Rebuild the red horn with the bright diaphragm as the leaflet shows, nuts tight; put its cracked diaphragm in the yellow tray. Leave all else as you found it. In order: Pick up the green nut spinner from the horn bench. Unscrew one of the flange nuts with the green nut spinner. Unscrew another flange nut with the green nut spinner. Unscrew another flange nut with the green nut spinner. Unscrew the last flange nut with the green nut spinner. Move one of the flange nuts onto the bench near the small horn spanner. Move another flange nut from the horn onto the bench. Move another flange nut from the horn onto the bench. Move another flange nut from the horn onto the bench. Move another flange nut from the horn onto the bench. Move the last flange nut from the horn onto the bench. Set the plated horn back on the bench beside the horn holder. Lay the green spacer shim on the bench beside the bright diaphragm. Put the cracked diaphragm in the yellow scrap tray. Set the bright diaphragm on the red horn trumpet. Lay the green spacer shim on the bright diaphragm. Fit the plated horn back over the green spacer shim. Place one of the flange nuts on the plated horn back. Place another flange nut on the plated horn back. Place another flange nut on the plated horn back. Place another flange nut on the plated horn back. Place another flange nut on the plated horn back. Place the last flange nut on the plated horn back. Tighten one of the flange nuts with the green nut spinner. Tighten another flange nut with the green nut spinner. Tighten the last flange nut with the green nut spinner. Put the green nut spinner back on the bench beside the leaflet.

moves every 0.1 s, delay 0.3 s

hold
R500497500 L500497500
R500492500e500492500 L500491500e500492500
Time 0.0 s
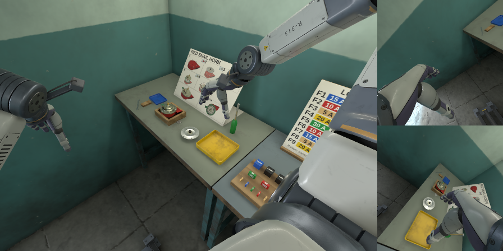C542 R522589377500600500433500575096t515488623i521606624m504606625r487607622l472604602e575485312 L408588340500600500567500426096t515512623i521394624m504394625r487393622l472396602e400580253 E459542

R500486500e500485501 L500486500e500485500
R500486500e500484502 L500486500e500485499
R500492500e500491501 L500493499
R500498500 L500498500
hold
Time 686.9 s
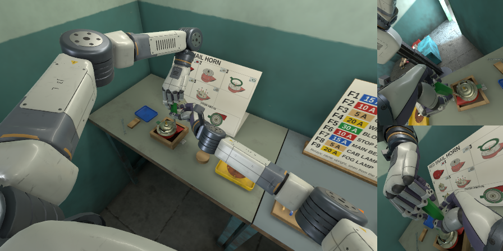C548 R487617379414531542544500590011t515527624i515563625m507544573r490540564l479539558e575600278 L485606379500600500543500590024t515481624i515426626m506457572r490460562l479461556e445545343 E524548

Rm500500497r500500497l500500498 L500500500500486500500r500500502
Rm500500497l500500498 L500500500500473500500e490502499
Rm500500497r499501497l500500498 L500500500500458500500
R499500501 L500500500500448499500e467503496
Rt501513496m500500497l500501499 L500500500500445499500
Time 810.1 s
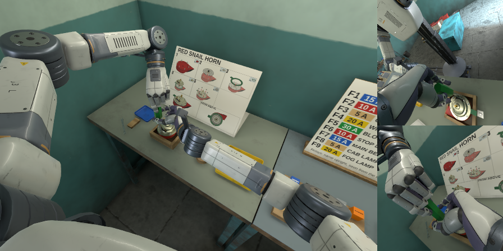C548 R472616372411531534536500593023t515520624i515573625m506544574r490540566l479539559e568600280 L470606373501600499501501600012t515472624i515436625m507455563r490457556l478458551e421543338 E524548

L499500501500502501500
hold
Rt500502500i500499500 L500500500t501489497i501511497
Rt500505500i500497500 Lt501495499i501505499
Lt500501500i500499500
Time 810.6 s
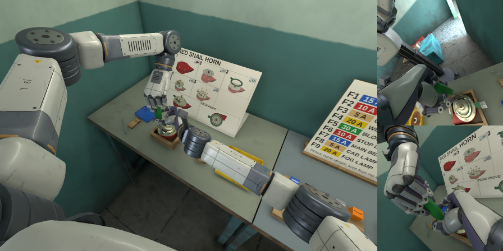C548 R472617372411531534536500593023t515520624i515573625m506544574r490540566l479539559e568600280 L470607373500600499536500593012t515472624i515436625m507455563r490457556l478458551e428543340 E524548

Rt500504500i500497500 Lt500503500i500497500
Rt500504500i500497500 Lt500504500i500496500
Rt500504500i500497500 Lt500508500i500491500m500500502r500502502l500501501
Rt500504500i500497500 Lt500505500i500493500m500500506r500502506l501502506
Rt500504500i500497500 Lr500501505l500501504
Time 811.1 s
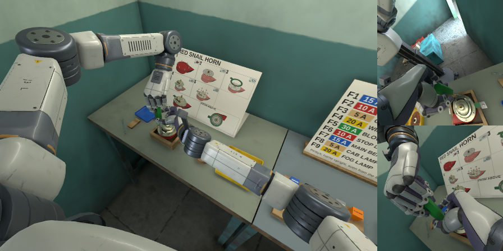C548 R472617372411531534536500593016t515526624i515570625m506544574r490540566l479539559e568600280 L470607373500600500536500593015t516475624i515434626m507455563r490457556l478458551e428543340 E524548

Rt499500500i500501500 Lm499500506r500500503l500501503
Rt500504499i500496499m500500499 Lm499501505r500500502l500500502
Rt501509497i501491498m500500497r500500497l500500497 Lm500501504r500500502
Rt501512496i501488497 Lm500500502r500500502
Rt501511497m500500497r500500497l501500497 Lm500500502r500500502l500500502
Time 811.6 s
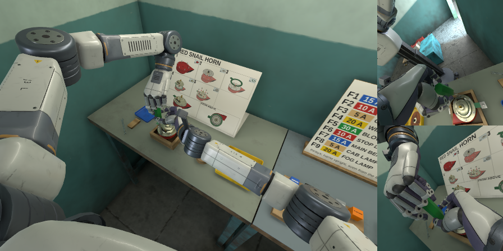C548 R472617372411531534536500593012t515529625i516568625m506544574r490540566l479539559e568600280 L470607373500600500536500593024t515480624i515426626m506455570r490459561l478460555e428543340 E524548

Rt501511497i502488497m500500497r500500497l501501498 Lr500500502
Ri502488497m500500497l501501498 Lr500500502
Rm500500497r500500497l500500498 L500500500500493500500r500500502l501500501
Rm500500497r500501497l500500498 L500500500500483500500e494500498
L500500500500469500500
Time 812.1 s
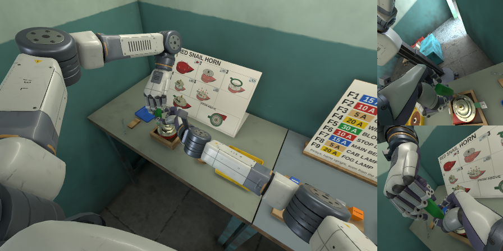C548 R472617372411531534536500593010t515530624i516566625m507544569r490540561l479540555e568600280 L470607373500600500536500593024t515480624i515426626m506456574r490459564l478460558e428543340 E524548

Rm500500497r500501497l500501498 L501500501501456500500l500501501e478503493
R499500501 L500500501500447500500
L500500500500445499500e462499484
Rm500501498r500501499l500501499 L499500499500445499500
L500499500501445500500
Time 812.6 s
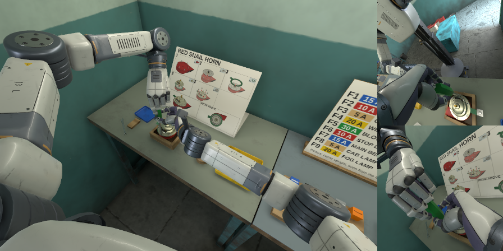C548 R472617372411531534536500593010t515530624i516566625m507544565r490541557l478541552e568600280 L470607373499600500486500599024t515480624i515426626m506456574r490459566l479461560e422544338 E524548

L501499500501445500500
L501500500501445499500e458500470
L500500500501446499500
L500500500501449499500
L501499500501452499500e475499475
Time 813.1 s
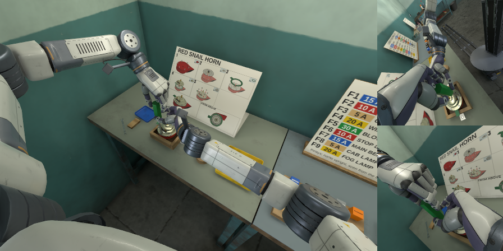C548 R471617373411531534536500593010t515530624i516566625m507545562r490542556l478542551e568600280 L471607373499600500410499543024t515480624i515426626m506456574r490459566l478461560e402544328 E524548

L501499500501457499500
L501500500500460499500
L500500500500463500500
L500500500500463500500
L500500500500463500500
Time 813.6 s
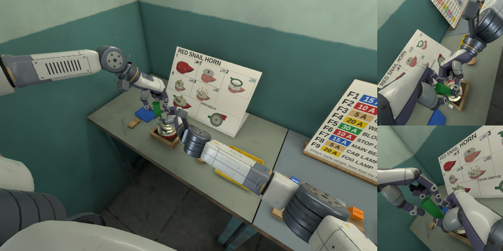C547 R471617373411531534536500593010t515530624i516566625m507545562r490542556l478542551e568600280 L470607374499600500408500461024t516480624i515426626m506456574r490459566l478461560e387543315 E524548

L500500500500460500500
L500499501501458500500
L500499502501455500500
L500500501500450500500
L500500501500446500500
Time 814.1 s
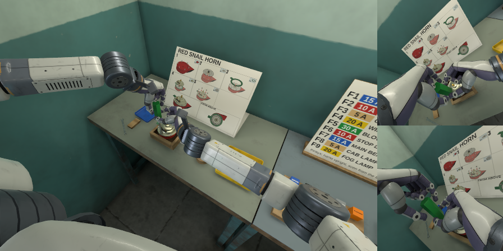C547 R471617373411531534536500593010t515530624i516566625m507545562r490542556l478542551e568600280 L470607373499600499452499412024t516480624i515426626m506456574r490459566l478461560e386543313 E524548

L500500501500445500500
L500500501500445501500e544493532
L500501500500445501500
L500500500500445501500e545497525
L500501499499444500500e543499521
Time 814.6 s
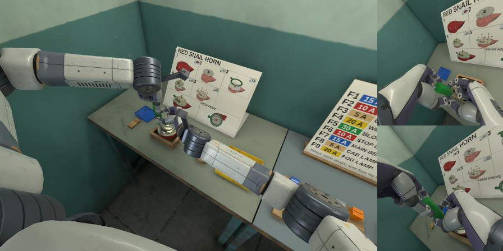C548 R471617373411531534536500593010t515530624i516566625m507545562r490542556l478542551e567600280 L470606374501600500539500408024t516480624i515426626m506456574r490459566l478461560e399541325 E524548

L500500499498444500500e542486516
L500501499498445500500e540481512
L500499500500450501500e531482507
L500499500500468501500
L500499500
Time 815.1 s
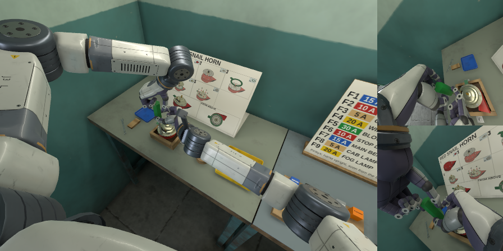C548 R471617373411531534536500593010t515530624i516566625m507545562r490542556l478542551e568600280 L470607373501600500598499482024t516480624i515426626m506456574r490459566l478461560e420538337 E524548

hold
hold
Ri501489497r500501499 Lt500499500i500502500
Rt501505499i501495499r500501500 Lt500495500i500506500
Rt500499500i500501500r500499500
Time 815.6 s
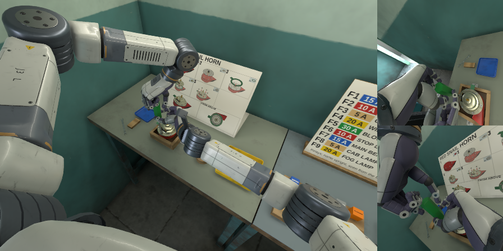C548 R471617373411531534536500593010t515530624i516566625m507545562r490542556l478542551e568600280 L470606373500600500598500519024t516480624i515426626m506456574r490459566l478461560e429534339 E524548

Rt500498500i500502500r500499500 Li500506500
Rt500496500i500504500 Lt500497500i500506500
Rt500493500i500505500m500499503r500499502l500499502 Lt499497500i500506500
Rt500493500m500498507r500499506 Lt499496500i500506500
Rm500499508l501498506 Lt499500500i500502499
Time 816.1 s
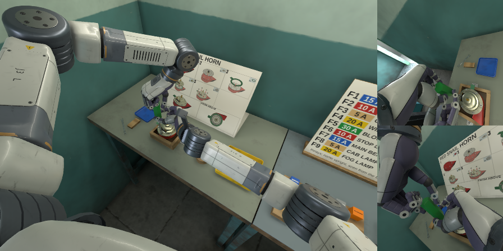C548 R471617373411531534536500593013t515528624i516568625m507545562r490542556l478542551e568600280 L470606373500600500598500519016t516476624i515432626m506456574r490459566l478461560e429534339 E524548

Rm500499507l501499503 Lt501495499i501507498m500500499r500500499l501500499
Rm500500505r500500502 Lt501490497i501511496m500500497r500500497l501500497
Rr500500502l501499503 Lt502486496i502513496
Lm500500497r500500497l501500497
Rr500500502 Lt501487497m500500497r500500497l501499497
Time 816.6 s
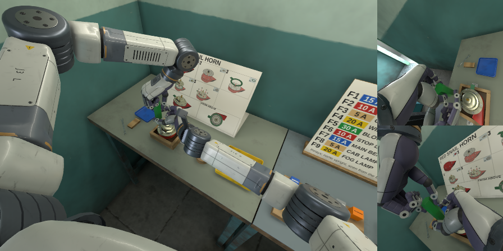C548 R471617373411531534536500593022t515521624i516573625m507543572r490541562l479540556e568600280 L470606373500600500598500519013t515474624i516437625m506456574r490460565l479461559e429534339 E524548

Ri499500500r500500502l500500502 Lm500500497
Lm500500497r500500497l500500498
L500500500500506500500m500500497l500500498
L500500500500515500500m500500497r500499497l500500498
L499500499500529500500e488492495
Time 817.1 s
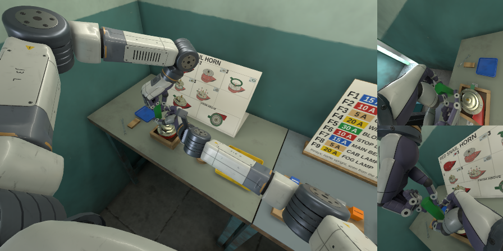C548 R471617373411531534536500593022t515521624i515573625m507543574r490540565l479539559e568600280 L470606373500600500598500519012t515474624i516438625m506456569r490460561l479460555e429534339 E524548

L499500500500543500500m500500497r500499498l500499498
L499500500500552499500
L499500500500555500500e466495485
L500500500500555500500t501487497m500499498r499499499l500499499
L501500500500555500500e455510478
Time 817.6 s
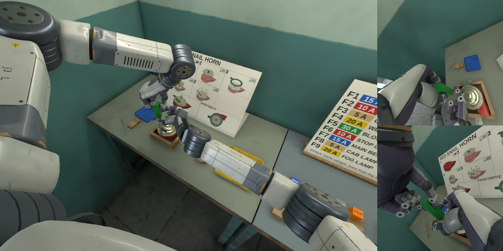C548 R471617373411531534536500593022t515521624i515573625m507543574r490541566l479539560e567600280 L470607374500600500596500471012t515473624i516438625m506456565r490459557l479460552e424532337 E524548

L500500500500554500500
L500500501500554499500e450523469
L500500501500554499500
L500500501500553500500
L500500501500550500500
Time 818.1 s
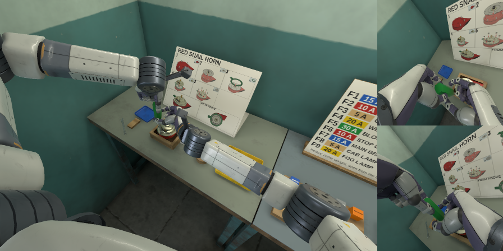C548 R471617373411531534536500593022t515521624i515573625m507543574r490541566l479539560e568600280 L470606374499600500530500404012t515473624i516438625m506455562r490458556l478459551e403534327 E524548

L501500501500545499500
L501500501499541499500
L500501501499538499500
L500500501500537499500
L500500501500537500500
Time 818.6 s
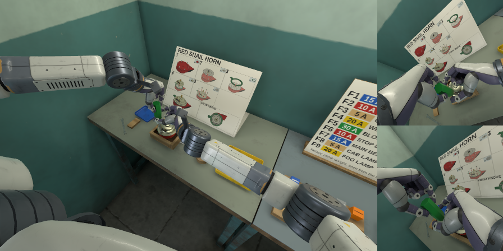C547 R471617373411531534536500593022t515521624i515573625m507543574r490541566l479539560e568600280 L471606374499600500445500417012t515473624i516438625m506455562r490458556l478459551e387542314 E524548

L500500500500539500500
L501500500500541499500
L501500499500544499500
L501500499500548500500e525497524
L501500499500552500500
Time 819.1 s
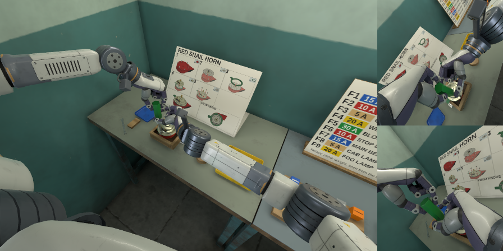C547 R471617373411531534536500593022t515521624i515573625m507543574r490541566l479539560e568600280 L471606374499600500405499469012t515473624i516438625m506455562r490458556l478459551e387543314 E524548

L502500499500555500500
L502500499500556500500e543502531
L501500499500556500500
L500500499500556501500e545499524
L499500498500555501500
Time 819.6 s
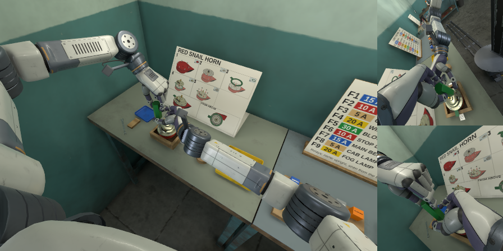C548 R471617373411531534536500593022t515521624i515573625m507543574r490541566l479539560e568600280 L471606373500600500416500554012t516473624i516438625m506455562r490458556l478459551e400543327 E524548

L499500499500555501500e540494516
L498500500500556501500
L498500500501551501500
L499500500500532501500
hold
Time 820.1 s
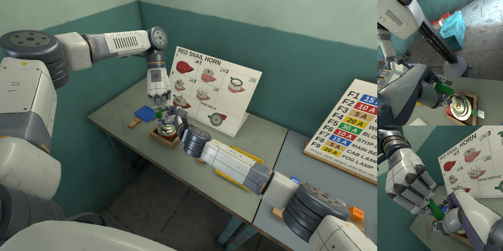C548 R471617373411531534536500593022t515521624i515573625m507543574r490541566l479539560e568600280 L471606373501600500498500600012t516473624i516437625m506455562r490458556l478459551e421543338 E524548

hold
R500500500 L499500500501500501500
hold
Rt500504500i500496500 Lt501491498i501509498r500499500
Lt500497499i500502499r500499500
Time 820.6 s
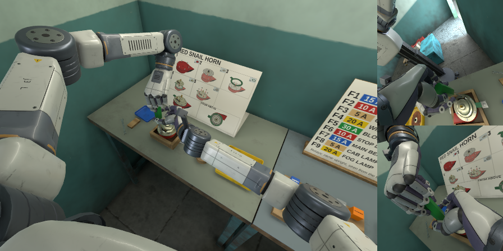C548 R471617373411531534536500593022t515521624i515573625m507543574r490541566l479539560e568600280 L471606373501600499536500593012t516473624i516437625m506455562r490458556l478459551e428542340 E524548

Ri500496500 Lt500501500i500499500r500501500
R500500501t500503500i500496500 Lt500504500i500497500r500501500
Rt500503500i500496500 Lt500505500i500494500m500500501l500500501
R500500500t500503500i500496500 Lt500508500i500490500m500501505r500501502l500501503
Rt499503500i500496500 Lt500504500i500492500m500501506r500501506
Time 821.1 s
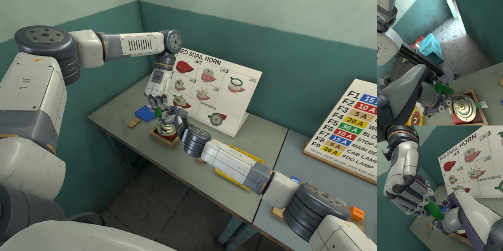C548 R471617373411531534536500593016t515525624i515569625m507543574r490541566l479539560e568600280 L471606373500600500536500593014t515475624i515436625m506455562r490458556l478459551e428542340 E524548

Rt499503500i500495500 Lt500501500i500496500m500500506r500501505l501502506
Rt500502499i500497499l500500499 Lm500500506l501500504
Rt501507498i501493498m500500498r500500498l500500498 Lm500500505r500500502l500500502
Rt501512497i502489496m500500497r500500497l501500497 Lm500501504r500500502l500500502
Rm500500497 Lr500500502
